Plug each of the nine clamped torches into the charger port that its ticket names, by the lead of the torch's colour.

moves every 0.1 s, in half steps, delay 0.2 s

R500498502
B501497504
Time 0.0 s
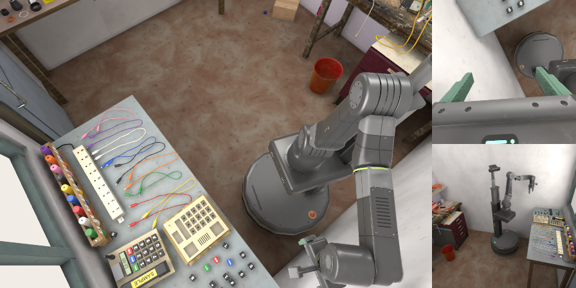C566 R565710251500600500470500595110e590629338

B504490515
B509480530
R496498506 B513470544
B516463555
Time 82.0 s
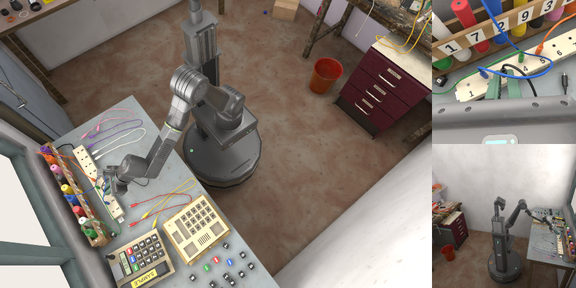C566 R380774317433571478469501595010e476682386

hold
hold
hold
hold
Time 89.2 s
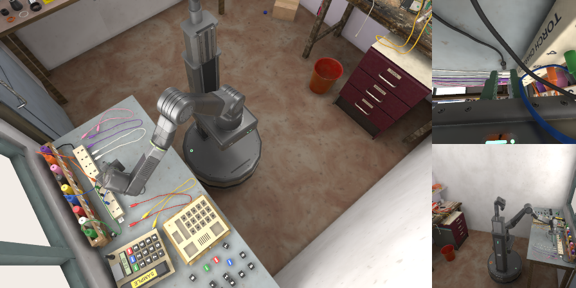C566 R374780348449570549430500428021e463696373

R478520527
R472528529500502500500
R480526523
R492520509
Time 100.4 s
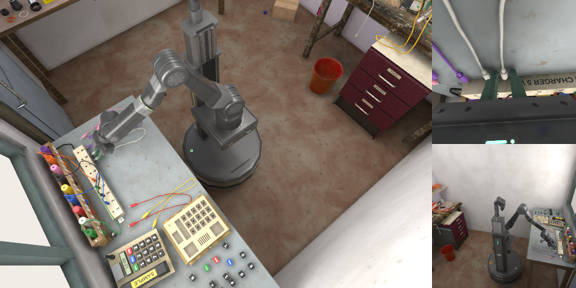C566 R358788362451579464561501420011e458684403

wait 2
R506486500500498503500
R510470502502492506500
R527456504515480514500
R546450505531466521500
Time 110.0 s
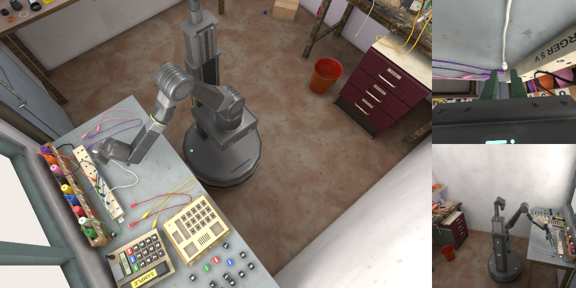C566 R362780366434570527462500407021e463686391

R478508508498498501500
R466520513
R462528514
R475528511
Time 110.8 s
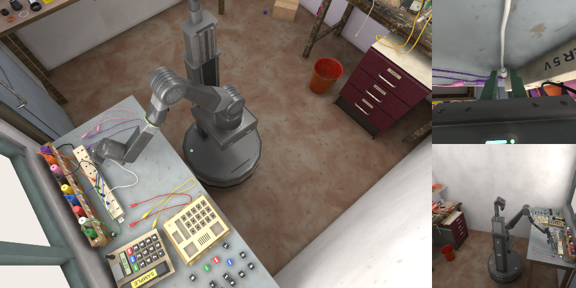C566 R354787369434570526463500407021e455691390

R503498500499500498479
hold
hold
hold
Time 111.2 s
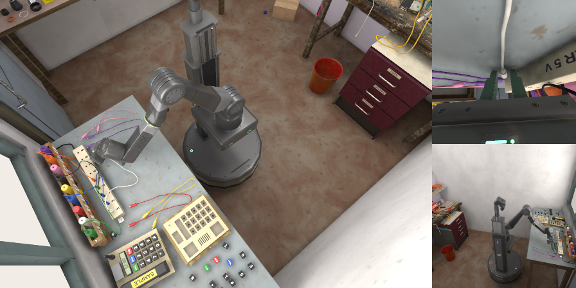C566 R354788369434571526463499407021e455691390

hold
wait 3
R503486500498500501500
R506468500494502505500
R512440505482510507500
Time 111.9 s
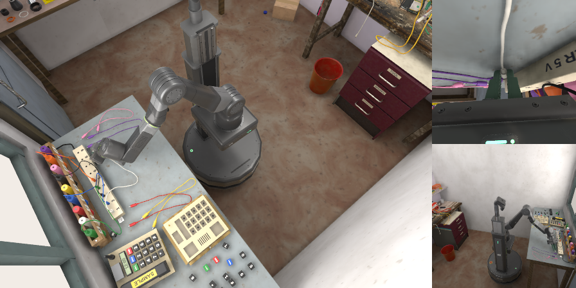C566 R354788369434571526463499407010e455691390

R519418507471520509500
R532398512455530509500
R542388512442538510500
R552388506433542507500
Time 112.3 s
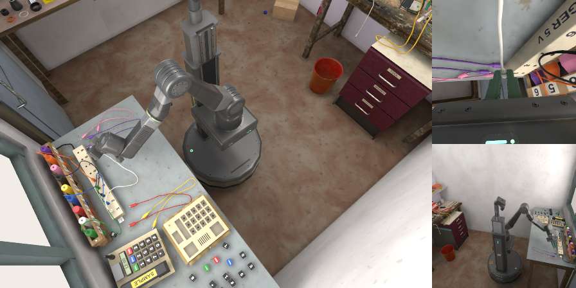C566 R357773370433571521454481413010e466681398

R559400492429542503500
R568418466428540496500
R577438439428536490500
R582462417433528483500
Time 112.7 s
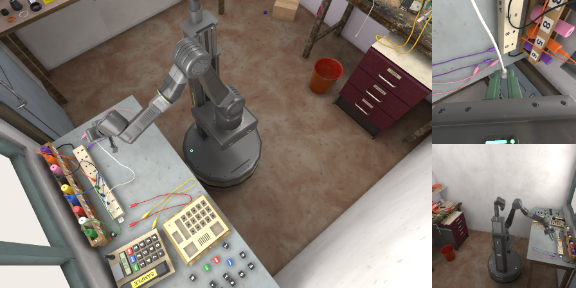C566 R366752371433574506436446445010e479673407

R583484400441522477500
R575496388445520473500
R563502380447520469500
R541502373447522466500
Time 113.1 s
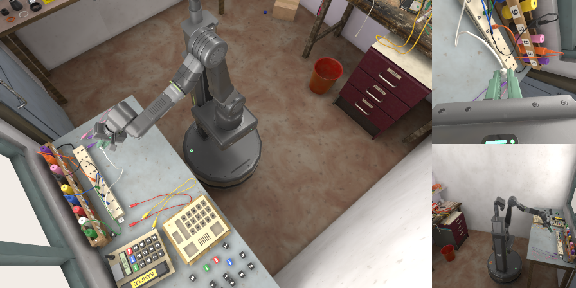C566 R385743350442579479420441497010e492669412

R517502369447524466500
R486504370450526466500
R459504372454528468500
R442510376461524473500
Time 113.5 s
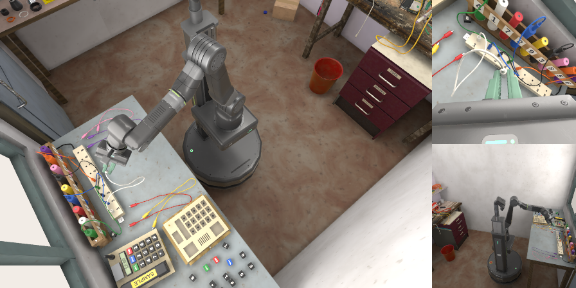C566 R392743323456579457411468532010e486673402

R435518384466520479500
R435526403476512487500
R441532424485506495500
R458528451
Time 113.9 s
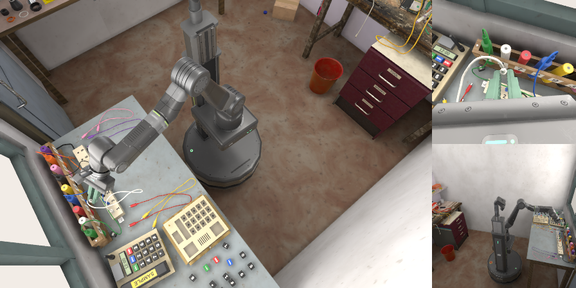C566 R380746296463573443415497552010e471684385

R474520472
R488510489498500501500
hold
R500500503
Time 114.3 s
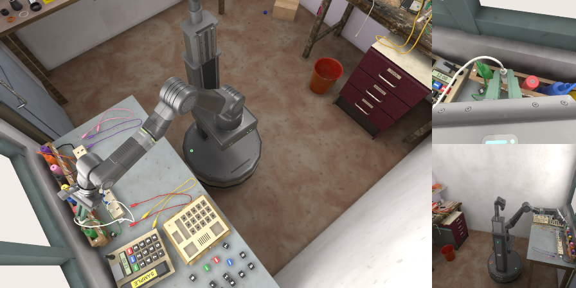C566 R372751286463571440416501554010e465691379

hold
hold
hold
hold
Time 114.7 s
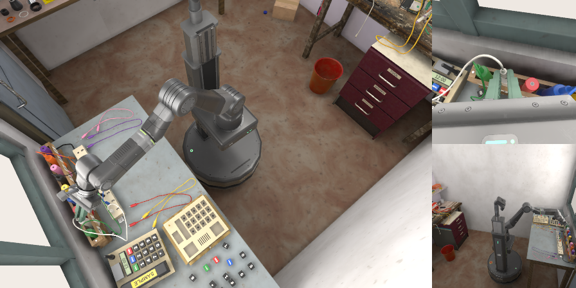C566 R372751287463571440416501554010e465691379

hold
hold
hold
hold
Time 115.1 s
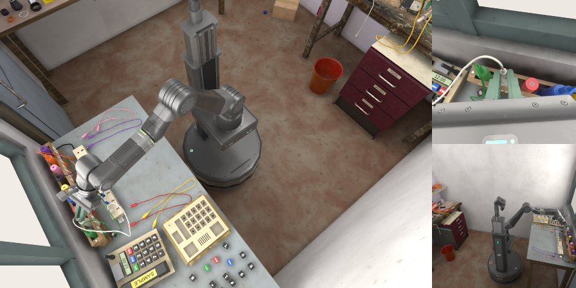C566 R371751287463571440416501554010e465691379

R501498502498500501500
R500500503498500504500
R500504503
R501508502
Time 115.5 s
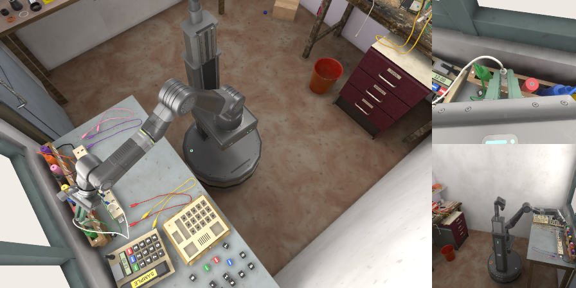C566 R371751287462570440416501554010e465691379

R501516502
R501522502
R501526502
R501532502
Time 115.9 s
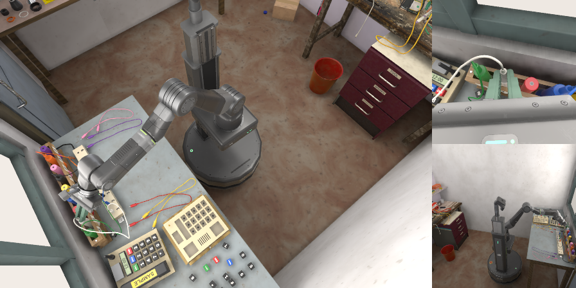C566 R371753287461569439416500554010e465691379

R501536502
R501532502
R501522502
R501512502
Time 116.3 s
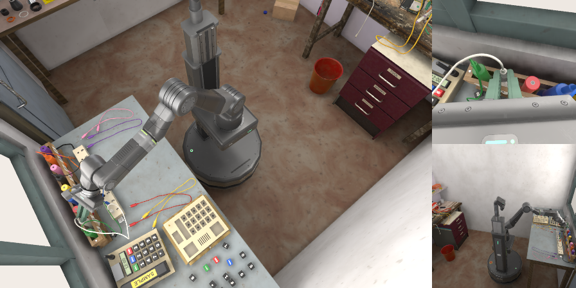C566 R371755287460567438416500554010e465691379

R501502502
R501494502
R503492503
hold
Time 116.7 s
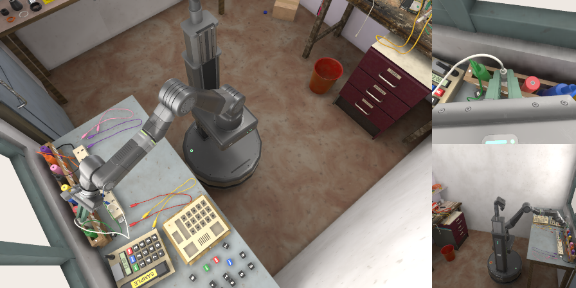C566 R371755287461569439416500554010e465691379

R503492503
hold
R501498502
hold
R501498502500500500500
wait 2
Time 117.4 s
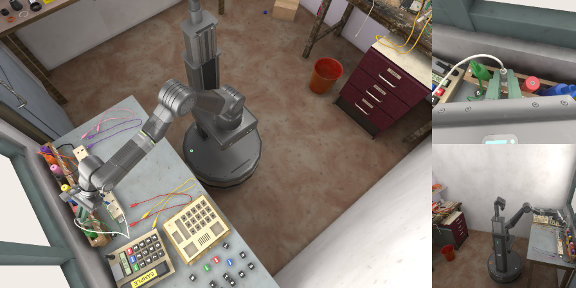C566 R371755287462570440416500554010e465691379

hold
hold
hold
R501498502500500500511
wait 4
R506494508
R513488518
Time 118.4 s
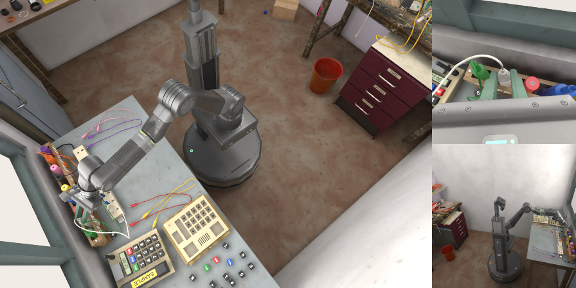C566 R371755287462570440416500554021e465691378

R525478539503500500500
R539472561504500499500
R553468581508498503500
R561470596515494508500
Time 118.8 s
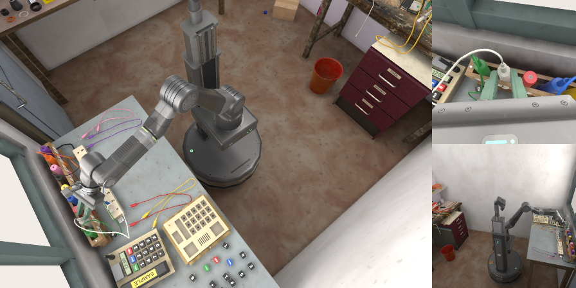C566 R375751293462571441416500554021e470685385

R562478591522486513500
R559490576529478522500
R557506548539464533500
R558518524549450542500
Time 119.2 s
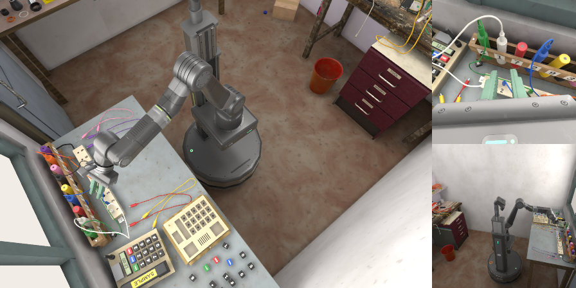C566 R386746310461574445413490549021e480676396

R556526504556442547500
R553528491556436547500
R548530483556434547500
R547530478556434544500
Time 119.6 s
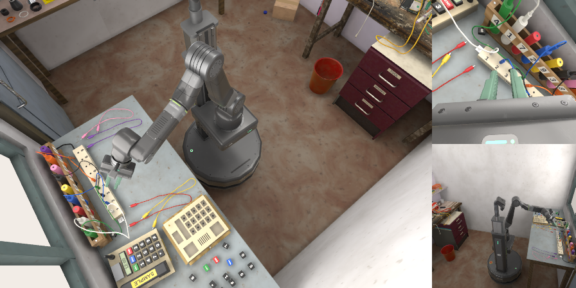C566 R399750316454578459414449499021e490672400

R546532474556434544500
R545532472555432543500
R541536468555432543500
R537540466554432541500
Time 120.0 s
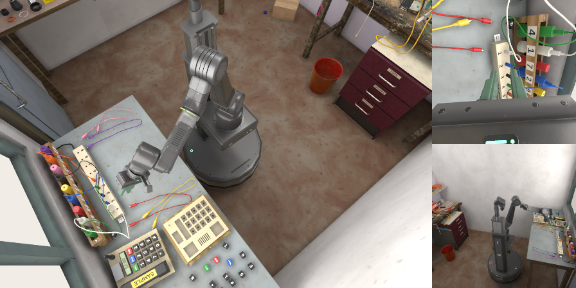C566 R409757311446577467452439437021e492673396

R532548460555434540500
R526554454557434538500
R517558449550442534500
R505558451539452527500
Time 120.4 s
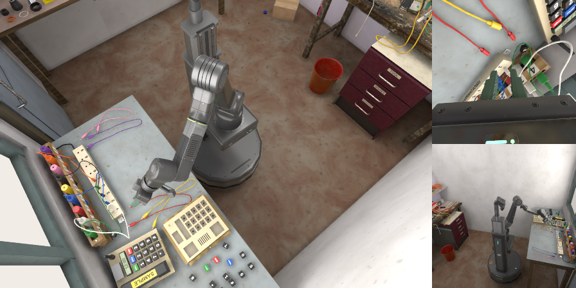C566 R416766304440573469502462407021e492676389

R498550457528468518500
R494534471516482510500
R495516485
R499504498500498500500
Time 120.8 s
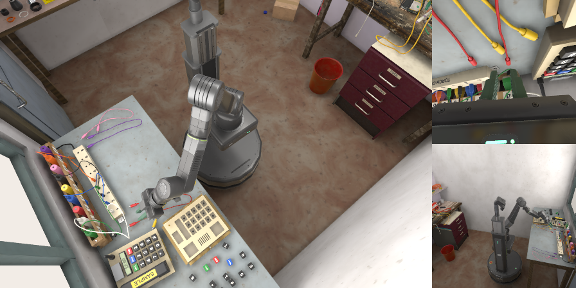C566 R418779292436570470542499409021e489684375

hold
hold
hold
hold
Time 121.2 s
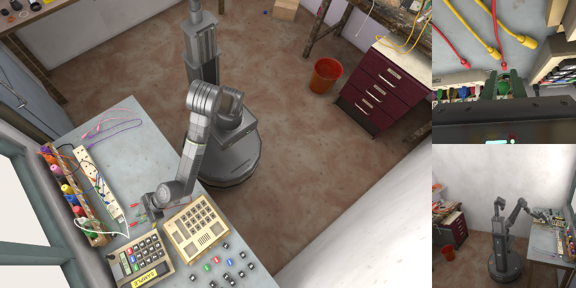C566 R417781291436570469544500410021e488685374

hold
R500498503
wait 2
R500498500
R492500497
R481506490
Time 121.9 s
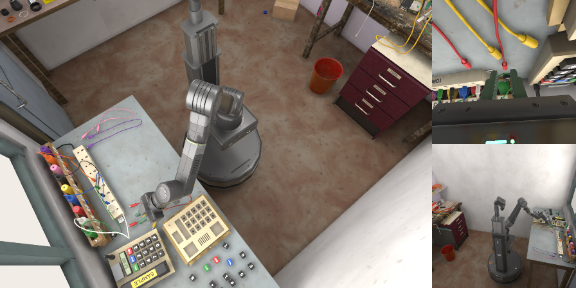C566 R417781292436570469544500410021e488685374

R469518485500498500500
R463526481
R474526488
R490520495
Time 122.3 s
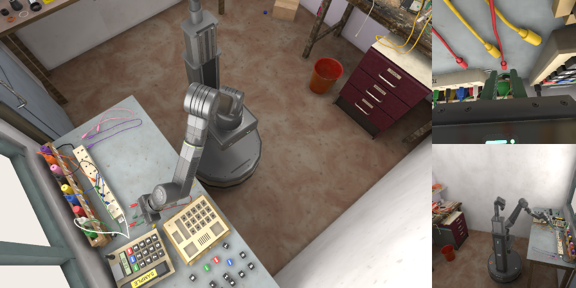C566 R412783289436570469545500411021e484689370

R500510500
hold
hold
hold
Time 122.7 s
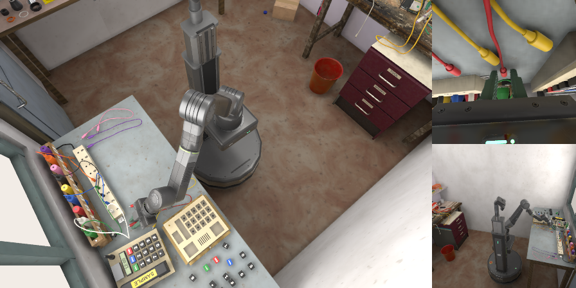C566 R409787287436570469545500411021e482690368

R500498500500500500479
hold
hold
hold
hold
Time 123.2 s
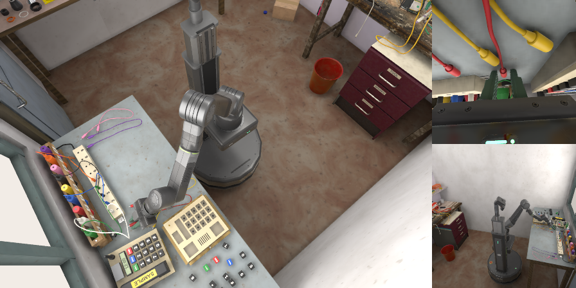C566 R409787287436570469545500411011e482691368

hold
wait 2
R503486503497500500500
R504470505493502501500
R506444510487506498500
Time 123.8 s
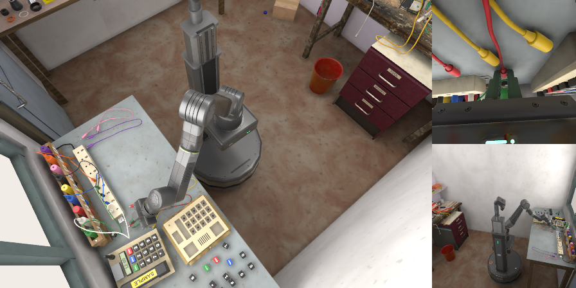C566 R409787287436570468545500411010e482691368

R510420515479510494500
R517394523471516491500
R521380527464522486500
R526374530459522483500
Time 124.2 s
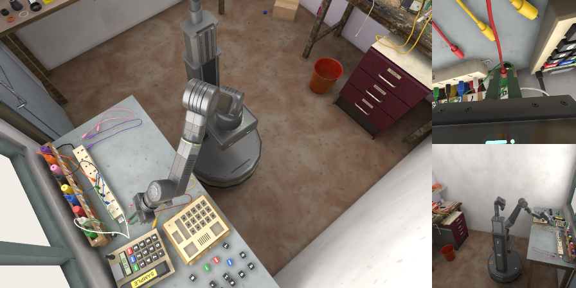C566 R411770290436567462537484409010e487682379

R526374533456522480500
R524374537454524476500
R519376541451526473500
R507384552450528469500
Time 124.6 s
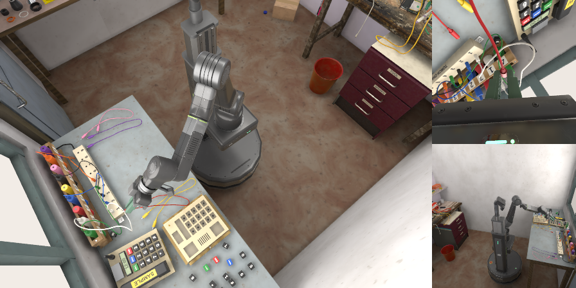C566 R417742297439563451516450415010e496672398

R494396563447532466500
R476418576448538460500
R461440586450540456500
R445466592454542458500
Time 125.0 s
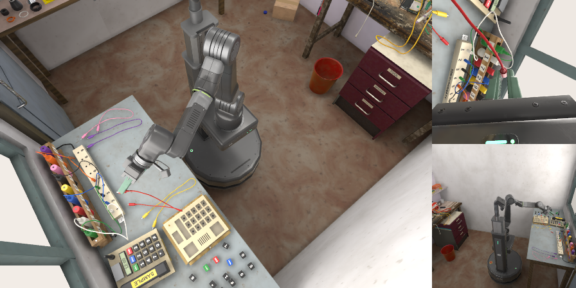C566 R415720311442557442480421442010e503667416

R433490597459546458500
R426512595464546457500
R422526590464546457500
R421544583465546459500
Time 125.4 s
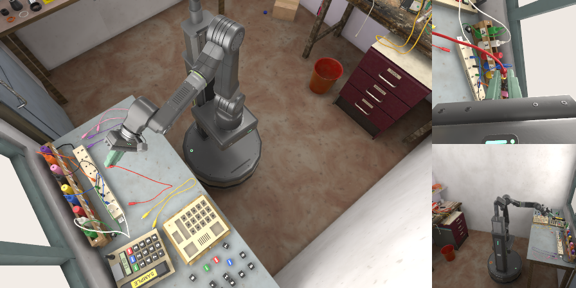C566 R401717331441557443441421482010e505666423

R422558578468544459500
R425574566471542459500
R427586557472540458500
R433600544475536461500
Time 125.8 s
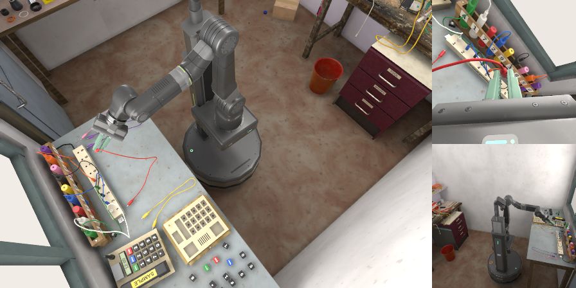C566 R385727346441561447422441519010e500667422

R438606535478534461500
R438608526479532463500
R439606521479530466500
R443594507479526473500
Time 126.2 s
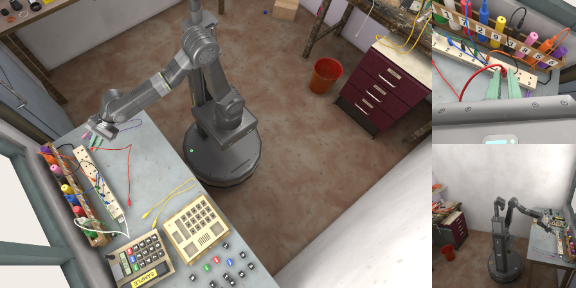C566 R368753356448569450419477553010e479672413

R450576490483518480500
R455556472490510488500
R460542463494504492500
R471528467
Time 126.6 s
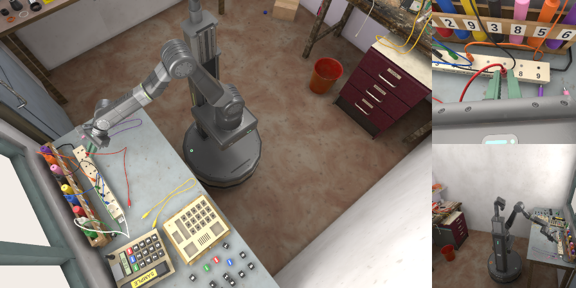C566 R357769356452571449425497566010e465678409

R482518479
R494506490498500501500
hold
hold
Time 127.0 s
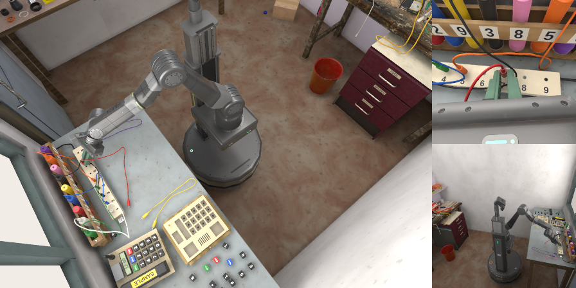C566 R351775349453571448425500567010e456685403

R501498502
hold
hold
R503500497
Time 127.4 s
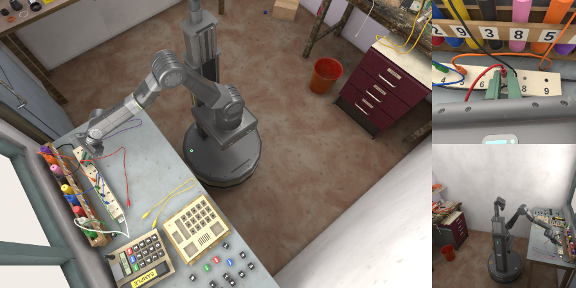C566 R351775349453571447425500567010e456685403

R502502496499502498500
R502506499
R503510500
R503516500
R503522500
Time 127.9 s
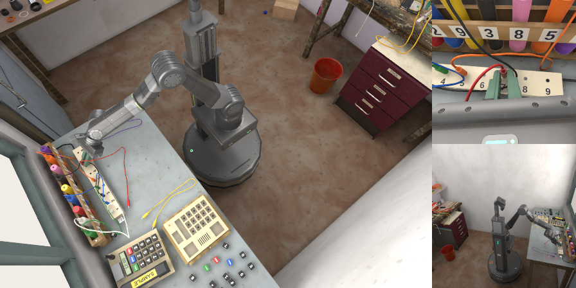C566 R351776349453571447426501567010e456685403

R503530500
R500534500
R502536499
R502534499
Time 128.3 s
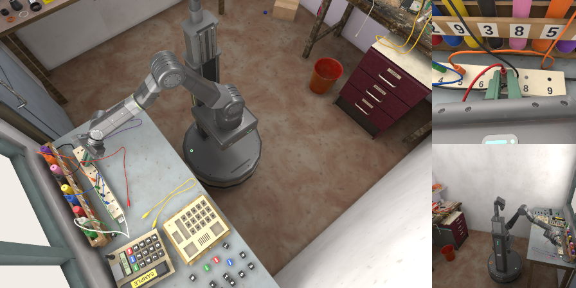C566 R351778349452569446426501567010e455686403

R503522500
R503512500
R503502500
R503494500505500496500
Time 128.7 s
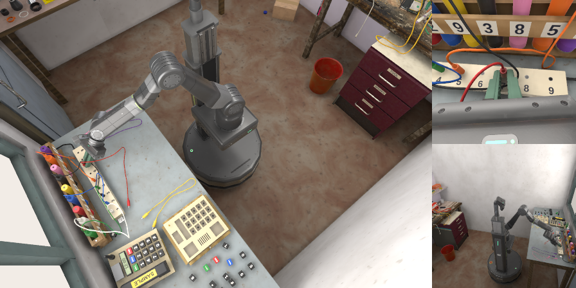C566 R351779349452569446426501567010e454686403

R501492502
hold
hold
R503498500
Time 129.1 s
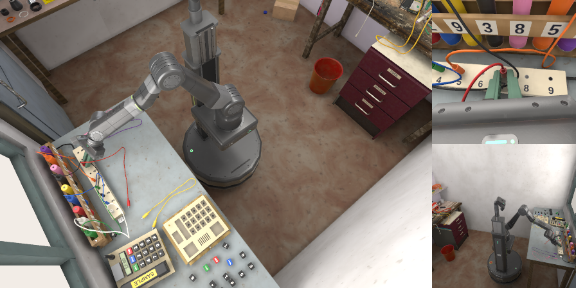C566 R351779349454572448426501567010e455686402

hold
R503498500500500500500
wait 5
R503498500500500500511
hold
hold
hold
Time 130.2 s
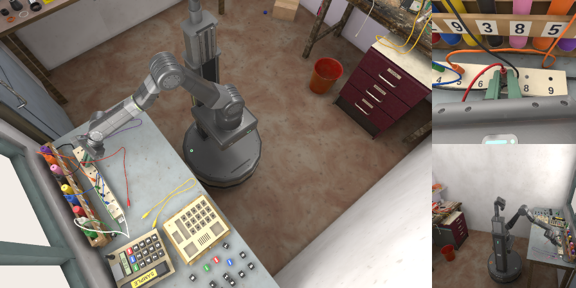C566 R351779349454572448426501567010e454686402

hold
hold
R504498502
R511488509500502503500
R521476522498502501500
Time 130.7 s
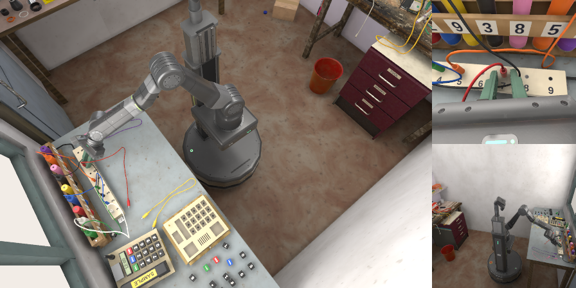C566 R351779349454572448426501567021e455686402

R538462541499504498500
R552454558496510495500
R560450564492516491500
R559454560487520485500
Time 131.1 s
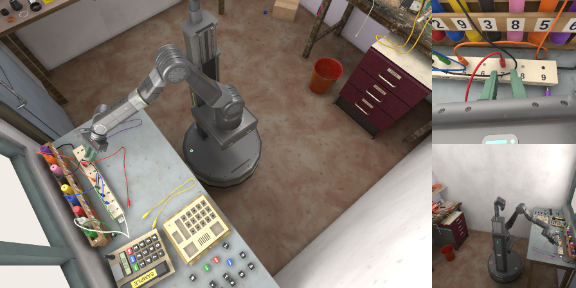C566 R359771358452571449429503570021e464679409

R552468540482524476500
R547482515477530464500
R549492484469538448500
R557494459462544437500
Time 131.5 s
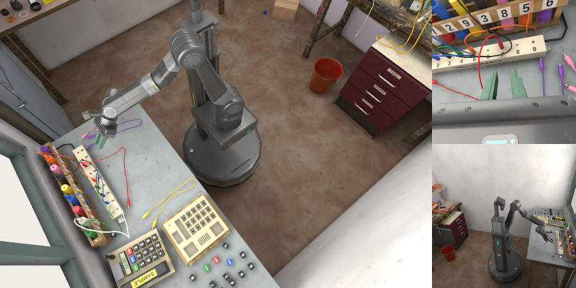C566 R369765366454572448442520579021e473674415

R561498442463546429500
R562502434466546424500
R560504428472546421500
R557506425476544420500
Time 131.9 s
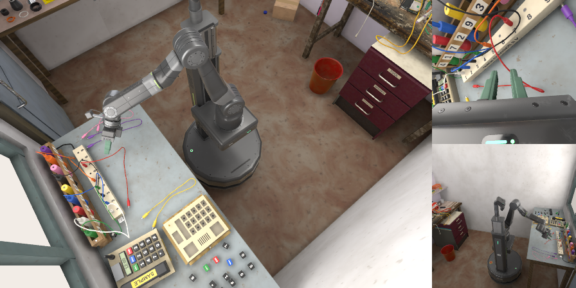C566 R383764355475576440498562579021e476673414

R557510422484544419500
R556512421491542418500
R553518418498540418500
R548524417502536419500
